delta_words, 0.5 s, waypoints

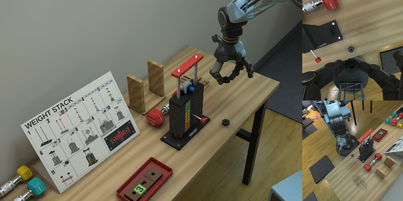R 264 945 1207, 2 100 3, 89 -3 45, 29, tips 0 -29 175, 30 95 176, 0 24 177, -30 94 176. Camera 1186, -3 66 75, 100 4 0

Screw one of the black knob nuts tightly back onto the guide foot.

R left 67 up 142 near 30 ccw 6 close 15t500506498i500501499m500490497r500500500
